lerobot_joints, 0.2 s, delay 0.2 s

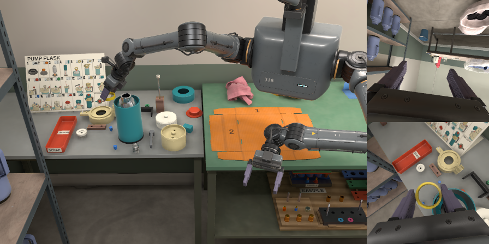R joints 120 6 104 107 35 9 60, 298 -734 1000, -2 -53 -85, -100 6 -1, 59. L joints 70 27 -96 117 -12 -90 108, 537 19 924, 92 0 -39, 0 100 0, 94. Torso joints 335. Base. Camera 1534 194 1876, -75 -34 -57, -40 92 -3
{"right_j1.pos": 119.9, "right_j2.pos": 6.1, "right_j3.pos": 103.8, "right_j4.pos": 107.2, "right_j5.pos": 34.8, "right_j6.pos": 8.7, "right_j7.pos": 60.1, "right_grip.pos": 63, "left_j1.pos": 70.1, "left_j2.pos": 27.5, "left_j3.pos": -96.5, "left_j4.pos": 117.3, "left_j5.pos": -12.5, "left_j6.pos": -89.8, "left_j7.pos": 108.2, "left_grip.pos": 100, "t1.pos": 335.4, "forward.pos": 0.0, "left.pos": 0.0, "turn_left.pos": 0.0}

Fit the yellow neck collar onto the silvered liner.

{"right_j1.pos": 121.8, "right_j2.pos": -0.1, "right_j3.pos": 100.5, "right_j4.pos": 120.2, "right_j5.pos": 35.8, "right_j6.pos": 6.6, "right_j7.pos": 57.5, "right_grip.pos": 61, "left_j1.pos": 70.1, "left_j2.pos": 27.4, "left_j3.pos": -96.4, "left_j4.pos": 117.2, "left_j5.pos": -12.5, "left_j6.pos": -89.7, "left_j7.pos": 108.2, "left_grip.pos": 100, "t1.pos": 335.3, "forward.pos": 0.0, "left.pos": -0.2, "turn_left.pos": 0.0}
